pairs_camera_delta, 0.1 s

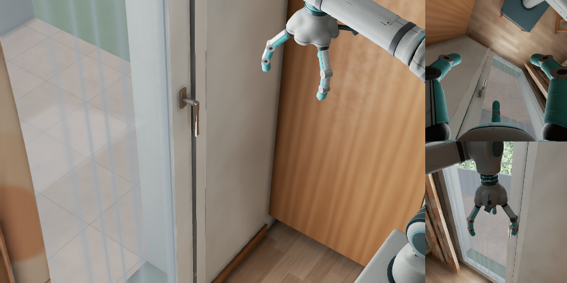R 224 -176 1746, -8 70 70, -59 53 -60, 162, tips 0 -91 179, 78 45 179, -78 45 179. Camera 2302, 1 -74 -67

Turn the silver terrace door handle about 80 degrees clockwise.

position x=-21 y=+19 z=+26 rotation rx=+5.5 ry=-4.7 rz=+4.6 grip=-17 thumb thumb_x=+0 thumb_y=+6 thumb_z=+0 index index_x=-10 index_y=-6 index_z=+0 middle middle_x=+10 middle_y=-6 middle_z=+0
